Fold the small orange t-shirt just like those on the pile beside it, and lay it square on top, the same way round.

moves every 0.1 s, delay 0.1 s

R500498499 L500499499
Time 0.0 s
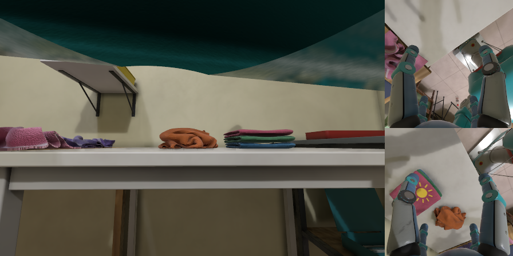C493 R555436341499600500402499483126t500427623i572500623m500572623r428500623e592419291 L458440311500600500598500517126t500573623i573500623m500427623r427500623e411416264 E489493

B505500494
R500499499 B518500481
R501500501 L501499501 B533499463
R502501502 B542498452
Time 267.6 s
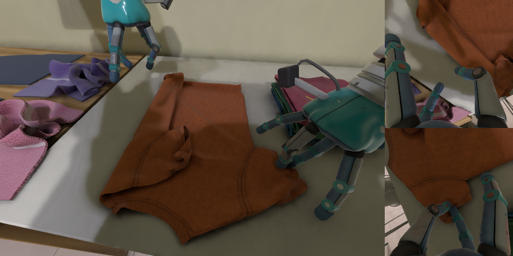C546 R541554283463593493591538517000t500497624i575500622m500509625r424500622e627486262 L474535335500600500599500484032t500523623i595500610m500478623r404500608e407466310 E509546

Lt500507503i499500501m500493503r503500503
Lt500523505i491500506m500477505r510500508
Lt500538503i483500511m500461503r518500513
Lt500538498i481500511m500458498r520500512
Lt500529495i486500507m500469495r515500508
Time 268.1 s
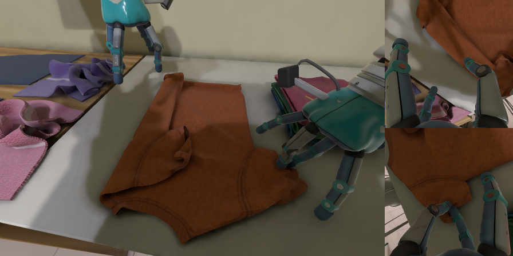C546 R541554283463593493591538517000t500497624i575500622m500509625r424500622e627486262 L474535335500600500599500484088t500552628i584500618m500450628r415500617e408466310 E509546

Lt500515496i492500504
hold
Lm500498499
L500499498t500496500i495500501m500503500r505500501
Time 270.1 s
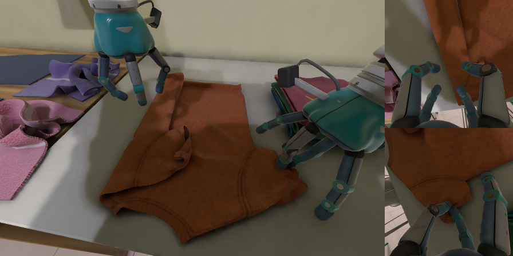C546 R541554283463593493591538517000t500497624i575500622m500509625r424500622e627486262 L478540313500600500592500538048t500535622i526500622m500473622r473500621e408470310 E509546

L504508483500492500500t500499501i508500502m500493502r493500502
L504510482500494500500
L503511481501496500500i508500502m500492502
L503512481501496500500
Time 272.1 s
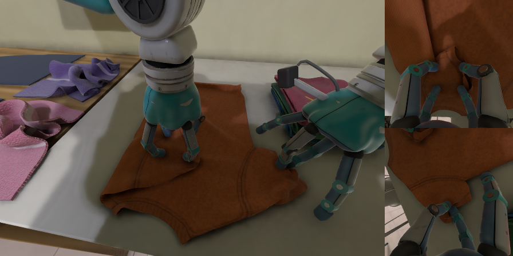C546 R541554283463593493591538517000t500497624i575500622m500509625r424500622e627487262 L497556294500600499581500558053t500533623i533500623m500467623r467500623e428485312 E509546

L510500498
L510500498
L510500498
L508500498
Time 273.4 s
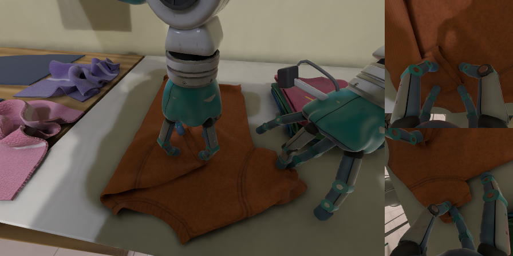C546 R541554283463593493591538517000t500497624i575500622m500509625r424500622e627487262 L503553293500600499581500558053t500533623i533500623m500467623r467500623e434484312 E509546

L496486505
L494486511
L492486518
L490487528
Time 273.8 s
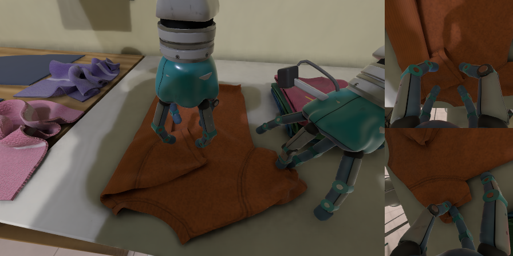C546 R541554283463593493591538517000t500497624i575500622m500509625r424500622e627487262 L501547296500600499581500558053t500533623i533500623m500467623r467500623e432480313 E509546

L488488535
L486488540
L486489543
L488492543
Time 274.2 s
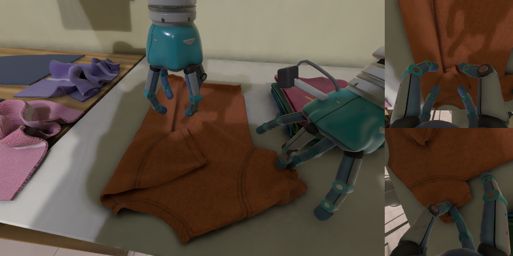C546 R541554283463593493591538517000t500497624i575500622m500509625r424500622e627487262 L496542311500600500581500558053t500533623i533500623m500467623r467500623e425476313 E509546

L490495541
L492498538
L494499535
L495501533
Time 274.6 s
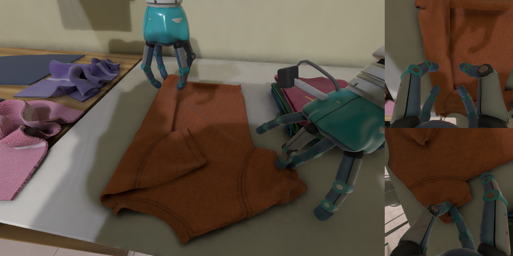C546 R541554283463593493591538517000t500497624i575500622m500509625r424500622e627487262 L492540330500600500581500558053t500533623i533500623m500467623r467500623e423474313 E509546

L496503532
L497504530
L497505528
L498505526
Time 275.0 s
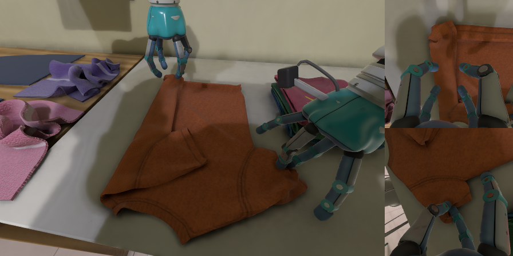C546 R541554283463593493591538517000t500497624i575500622m500509625r424500622e627487262 L491542344500600500581500558053t500533623i533500623m500467623r467500623e426475313 E509546

L498506524
L499506521
L500505518
L500502510
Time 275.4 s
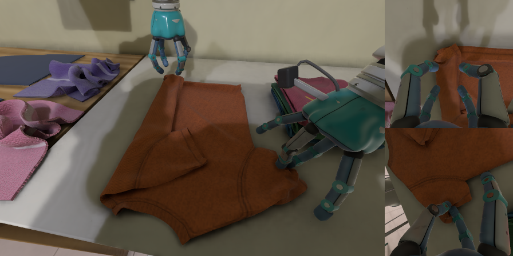C546 R541554283463593493591538517000t500497624i575500622m500509625r424500622e627487262 L490545355500600500581500558053t500533623i533500623m500467623r467500623e433477313 E509546

hold
hold
hold
L500499499
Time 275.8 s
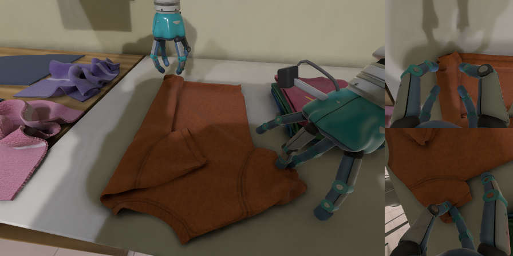C546 R541554283463593493591538517000t500497624i575500622m500509625r424500622e627487262 L490546358500600500581500558053t500533623i533500623m500467623r467500623e435478313 E509546

L500501498
L499503497
L499504497
L499503497
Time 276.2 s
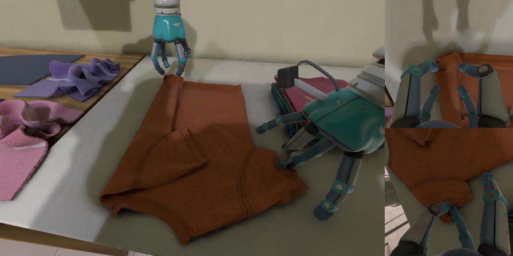C546 R541554283463593493591538517000t500497624i575500622m500509625r424500622e627487262 L490547358500600500581500558053t500533623i533500623m500467623r467500623e435479313 E509546

L499503497
L499504497
L499504497
L500504498
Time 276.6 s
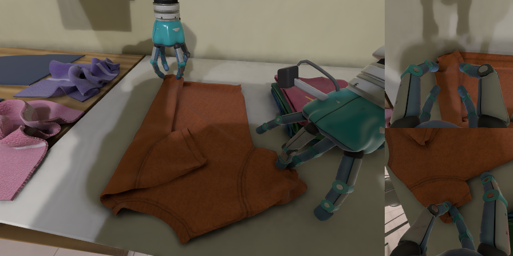C546 R541554283463593493591538517000t500497624i575500622m500509625r424500622e627487262 L490550357500600500581500558053t500533623i533500623m500467623r467500623e434480313 E509546

L500504498
L500504498
L500504499
L500504499
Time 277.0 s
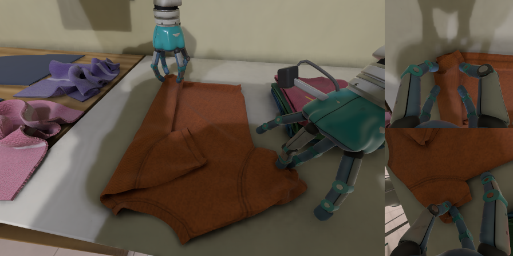C546 R541554283463593493591538517000t500497624i575500622m500509625r424500622e627487262 L490552356500600500581500558053t500533623i533500623m500467623r467500623e434481313 E509546

L500504499
L499504499
L499504499
L500504500
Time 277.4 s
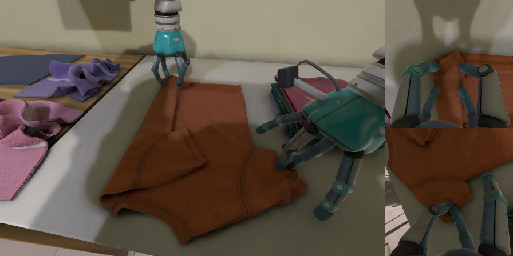C546 R541554283463593493591538517000t500497624i575500622m500509625r424500622e627487262 L490555356500600500581500558053t500533623i533500623m500467623r467500623e435482312 E509546

L500504500
L500504499
L500504499
L500504499
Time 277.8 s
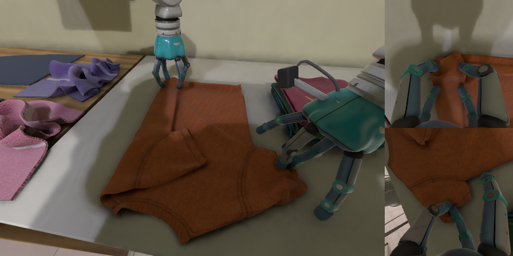C546 R541554283463593493591538517000t500497624i575500622m500509625r424500622e627487262 L490557356500600500581500558053t500533623i533500623m500467623r467500623e435484312 E509546

L500504499
L500504499
L499503499
L500498499
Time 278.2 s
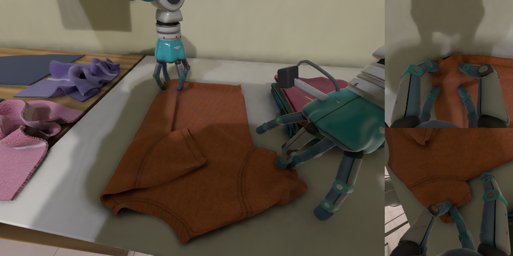C546 R541554283463593493591538517000t500497624i575500622m500509625r424500622e627487262 L490559356500600500581500558052t500533623i533500623m500467623r468500623e436485312 E509546

hold
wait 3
Lr499500501
R500498499
R499496500500501498500 L499499499
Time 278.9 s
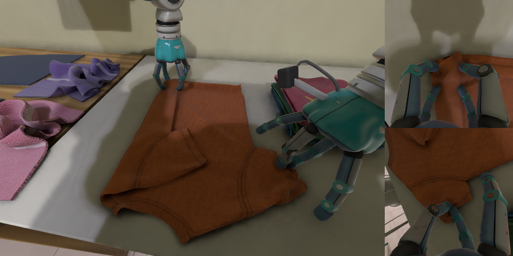C546 R541554283463593493591538517000t500497624i575500622m500509625r424500622e627487262 L490558356500600500581500558052t500533623i533500623m500467623r467500623e436485312 E509546

R498493500501501496500 Lm500499500
R496492500501501495500
R496492500501501495500
R496491501501501495500
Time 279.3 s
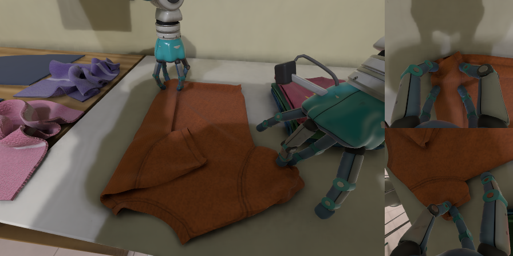C546 R541552283467594494593533516000t500497624i575500622m500509625r424500622e625485264 L490558356500600500581500558053t500533623i533500623m500467623r467500623e436485312 E509546

R495491500500501495500
R494490500500501494500 Lr498500500
R493490500501502494500
R492490500501502494500
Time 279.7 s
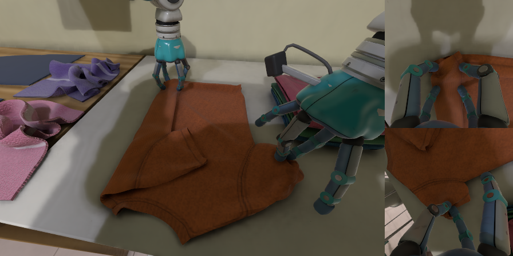C546 R539549284475597495596525515000t500497624i575500622m500510625r424500622e621483269 L490558356500600500581500558053t500533623i533500623m500467623r467500623e436485312 E509546

R492490500501502493500
R491490501501503493500 Lr499500500
R490489501501504494500
R488489501501504494500
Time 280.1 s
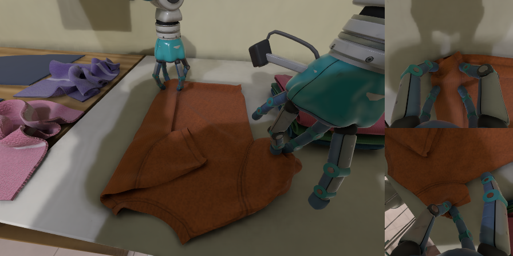C546 R536545284485599498598515511000t500497624i575500622m500510625r424500622e614481275 L490558356500600500581500558053t500533623i533500623m500467623r467500623e436485312 E509546

R486489500501504494500
R485489500501505493500
R485490501501505493500
R484491501500505493500
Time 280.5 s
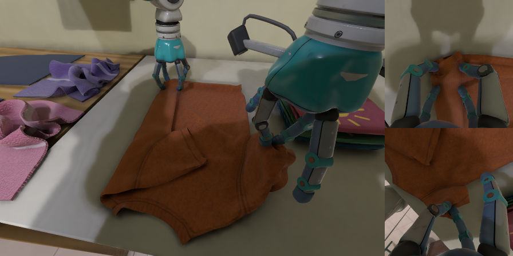C546 R530541285495600499600506505000t500497624i575500622m500510625r424500622e605478281 L490558356500600500581500558053t500533623i533500623m500467623r467500623e436485312 E509546

R484493501500505493500
R484494500500505494500
R484494500500505494500
R484494501499505493500
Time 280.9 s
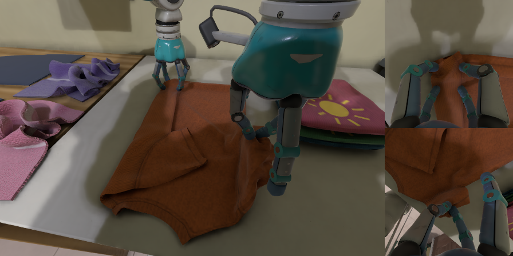C546 R523538286505600499600495497000t500497624i575500622m500510625r424500622e593476287 L490558356500600500581500558053t500533623i533500623m500467623r467500623e436485312 E509546

R483495501499505493500
R483497501500505493500
R483498501500506494500
R483500501499506494500
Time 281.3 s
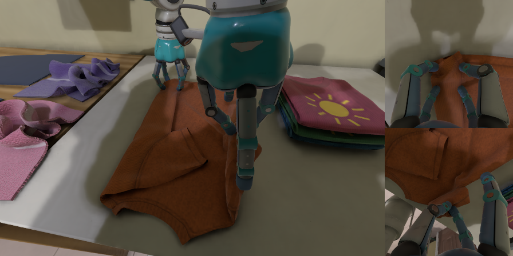C546 R516536286515599497598485489000t500497624i575500622m500510625r424500622e580474290 L490558356500600500581500558053t500533623i533500623m500467623r467500623e436485312 E509546

R483501500499506494500
R483503500499506494500
R483504501500505495500
R484505501500505495500
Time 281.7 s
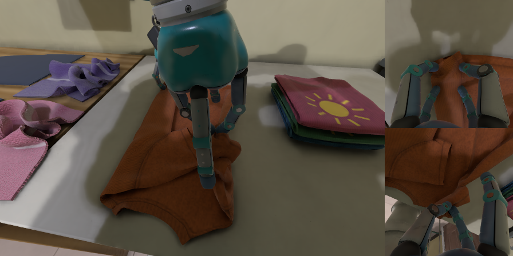C546 R509537287524597494595476481000t500497624i575500622m500510625r424500622e568475291 L490558356500600500581500558053t500533623i533500623m500467623r467500623e436485312 E509546

R485506500499505495500
R486506500499505495500 Lr500500501
R487506501500505495500
R487507500500505496500
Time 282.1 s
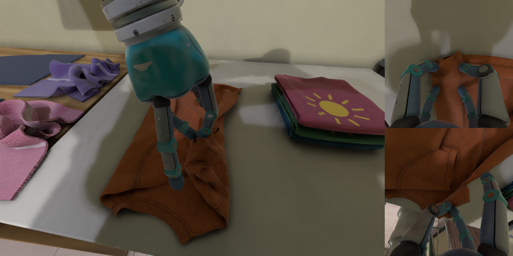C546 R503540288531595490591468474000t500497624i575500622m500510625r424500622e557476289 L490558356500600500581500558053t500533623i533500623m500467623r467500623e436485312 E509546

R488507500499505496500
R492506500499504497500
R495505500500502498500 Lr499500500
hold
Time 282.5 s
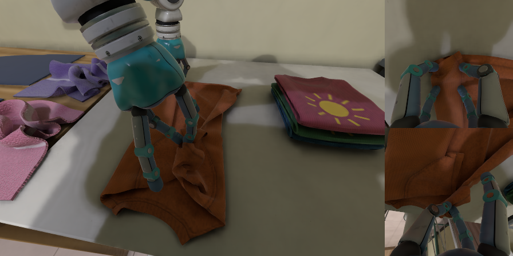C546 R498543288535593487587462468000t500497624i575500622m500510625r424500622e549479287 L490558356500600500581500558053t500533623i533500623m500467623r467500624e436485312 E509546

hold
hold
R499498499 Lr499500500
R498499499501501501500
R498499499502501503500
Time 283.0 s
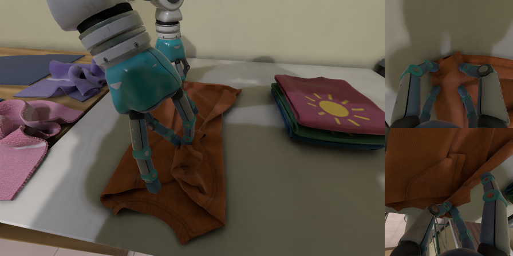C546 R497544288536592487586462468000t500497624i575500622m500510625r424500622e548479287 L490558356500600500581500558053t500533623i533500623m500467623r467500623e436485312 E509546

R497499499502501504500 Lm500499501
R496500499502501505500
R495501499503502505500
R494502499503502506500
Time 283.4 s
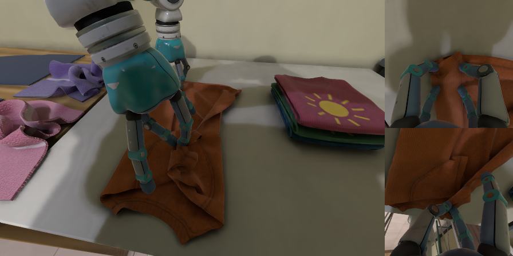C546 R496545288531595489588467465000t500497624i575500622m500510625r424500622e550479288 L490558356500600500581500558053t500533623i533500623m500467624r467500623e436485312 E509546

R493503499503501506500
R492504499503501506500 Lr499500500
R492506499503502505500
R492507499503503504500 Lm500500499
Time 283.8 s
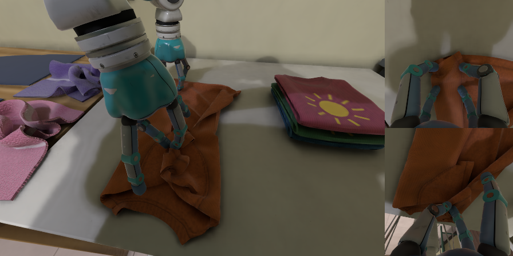C546 R493546288522597493590477462000t500497624i575500622m500510625r424500622e552480288 L490558356500600500581500558053t500533623i533500623m500467624r467500623e436485312 E509546

R492508499502503503500
R493509499501502502500
R496505499
R499501499
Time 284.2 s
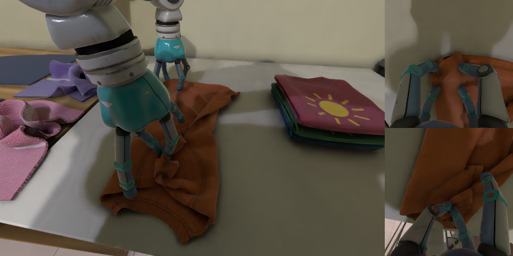C546 R489551288517598495589482458000t500497624i575500622m500510625r424500622e551483287 L490558356500600500581500558053t500533623i533500623m500467623r467500623e436485312 E509546

hold
hold
hold
Lm500500501
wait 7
Lm500499500r500500501
Lr500500501
Lr499500500
Rt500520485i502500499m500469475r498500499 Lr499500500
Rt500504494i510500495m500486488r490500495
R500500499t500484499i517500490m500507497r485500491 Lm500500499
Rt500480500i515500490m500516499r486500491
